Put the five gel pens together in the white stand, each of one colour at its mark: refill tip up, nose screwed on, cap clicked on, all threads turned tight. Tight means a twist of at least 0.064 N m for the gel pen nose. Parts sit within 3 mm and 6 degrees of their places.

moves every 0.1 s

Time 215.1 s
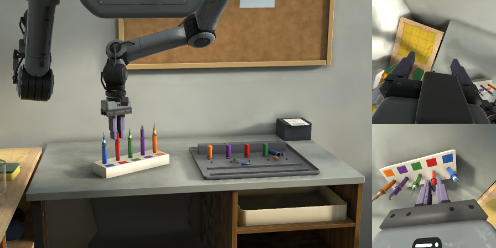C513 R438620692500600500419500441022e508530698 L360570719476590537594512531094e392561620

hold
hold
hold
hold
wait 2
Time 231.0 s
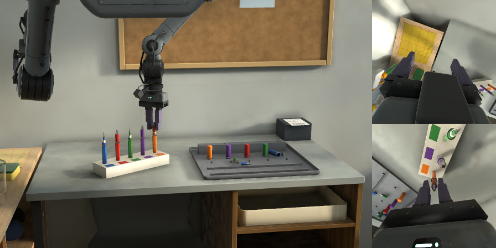C513 R468618716500600500407500537022e517492717 L360570719476590537594512531094e392561620

hold
hold
hold
hold
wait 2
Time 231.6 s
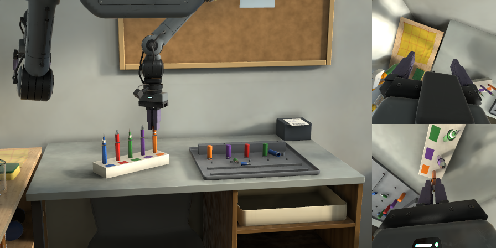C513 R468618716500600500407500537012e517492717 L360570719476590537594512531094e392561620

R500500500500522501504e513512499
R500500500500544500500e523523497
R500500500500552500500
R500500500500552500500
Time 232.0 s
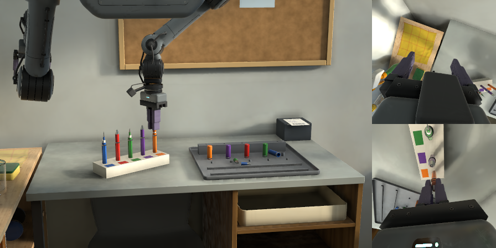C513 R468618716500600500439500579012e524499716 L360570719476590537594512531094e392561620

R501500500500552500500
R501500500500552500500
R501501500500552500500
R500501500499552500500
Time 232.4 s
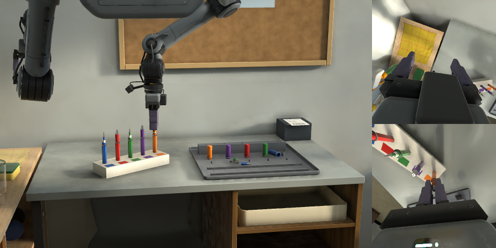C513 R468618716500600501513499599012e529507713 L360570719476590537594512531094e392561620

R500501499499552500500
R500501499500552500500
R501501499499552500500
R501501499499552500500e503509495
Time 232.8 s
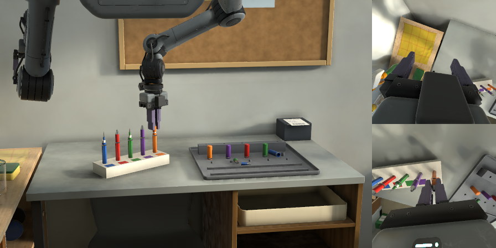C513 R468618716499600501580500560013e533514710 L360570719476590537594512531094e392561620

R500501498499552500500
R499501498499552500500
R500500499499552500500
R500500499499552500500
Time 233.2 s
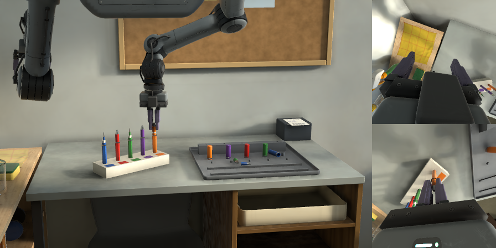C513 R468618716500600500599500485013e535519707 L360570719476590537594512531094e392561619

R500500500499552500500
R499500500500552500500
R499501499500553500500e501511493
R500501499500553500500
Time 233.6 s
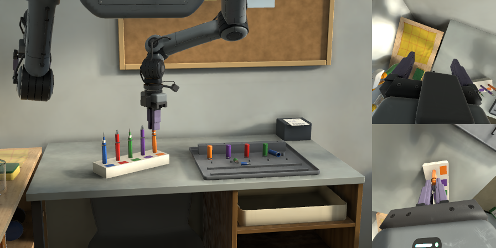C513 R468618716500600500558500419013e536525703 L360570719476590537594512531094e392561620

R500500500499552500500e501508495
R500500500499552500500e500500500
R500500500500552500500e499499501
R500500499500552500500e499499501
